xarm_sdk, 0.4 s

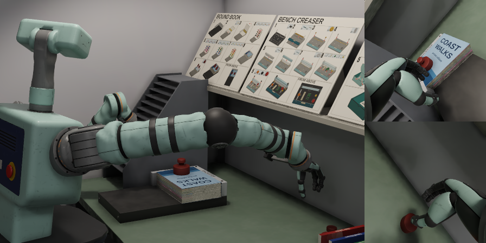R 683 -394 977, 15 3 -99, 99 5 15, 44, tips 12 11 104, 18 67 106, 3 68 105. L 486 169 999, 0 0 -100, -98 20 0, 44, tips 12 -11 104, 18 -67 105, 3 -68 105. Base. Camera -561 -1433 1507, 59 78 -20, 80 -60 0
right.set_servo_cartesian([683.3, -394.4, 977.1, 171.2, -1.5, 93.0])
right.set_gripper_position(467)
right.move_thumb(12.4, 10.7, 104.4)
right.move_index(17.6, 67.4, 105.6)
right.move_middle(3.4, 67.6, 105.3)
left.set_servo_cartesian([486.5, 169.2, 998.7, -179.8, -0.1, -101.3])
left.set_gripper_position(462)
left.move_thumb(12.4, -11.1, 104.5)
left.move_index(18.0, -67.2, 105.2)
left.move_middle(3.2, -67.8, 105.3)
base.move(0.0, 0.0, 0.0)

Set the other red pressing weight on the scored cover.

right.set_servo_cartesian([706.9, -424.6, 956.6, 170.4, -7.1, 72.8])
right.set_gripper_position(465)
right.move_thumb(12.2, 10.8, 104.4)
right.move_index(17.5, 67.3, 105.6)
right.move_middle(3.4, 67.7, 105.3)
left.set_servo_cartesian([486.7, 169.2, 998.2, -179.8, -0.1, -101.3])
left.set_gripper_position(459)
left.move_thumb(12.5, -11.4, 104.5)
left.move_index(17.3, -67.9, 105.2)
left.move_middle(3.3, -68.0, 105.3)
